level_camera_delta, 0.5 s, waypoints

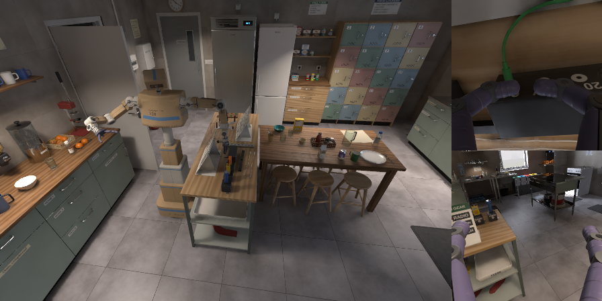R -984 884 1473, 84 7 -54, -54 13 -83, 126, tips 0 -74 146, 0 74 147. L -21 1248 1725, 4 100 -5, 24 4 97, 14, tips 0 15 130, 0 -15 130. Base. Camera 1324, -1 58 82, 100 2 0

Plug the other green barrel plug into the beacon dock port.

R500500500 L512476611503549509499t500500500i500500500 B501500500
